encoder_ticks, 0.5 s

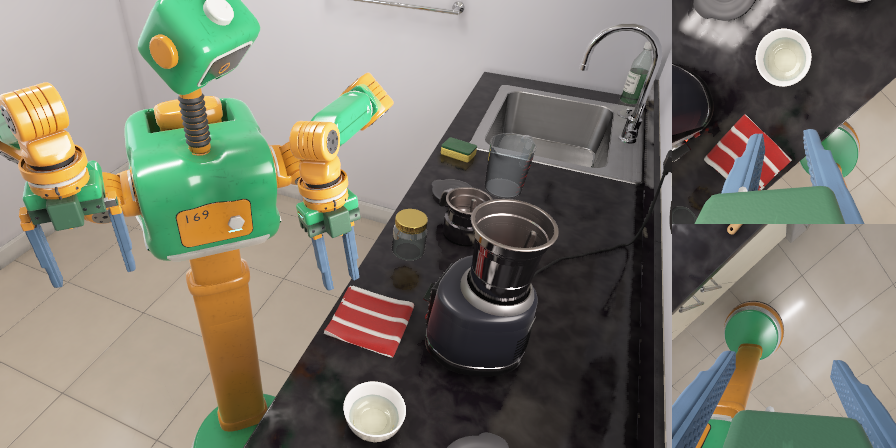R joints 156 20 -134 56 -35 115 -156, 337 -182 368, 0 0 -100, 0 -100 0, 80. L joints 148 27 -123 87 -52 93 -129, 374 156 281, 15 11 -98, 10 -99 -10, 32. Torso joints 860. Camera 939 -59 855, -74 27 -62, 34 94 0
3823,2278,525,2689,1654,3361,276,80,3733,2352,646,3035,1460,3103,581,32,860

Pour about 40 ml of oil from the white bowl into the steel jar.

3824,2278,525,2690,1655,3361,278,80,3566,2239,593,3181,1195,2867,926,32,860
